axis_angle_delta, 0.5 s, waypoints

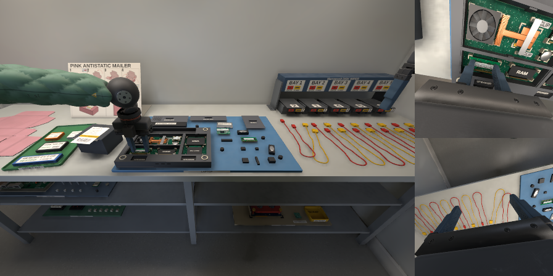R 525 -511 1104, 0 0 -100, 0 100 0, 110. L 613 248 898, 1 0 -100, 0 -100 0, 40. Head 0 33. Camera 147 -1 1257, 83 0 -56, 0 -100 0

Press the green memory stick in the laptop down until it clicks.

right position: 0.0 0.0 0.0
left position: -0.7 -0.1 -0.2; rotation: -0.31 0.89 0.33 0.2
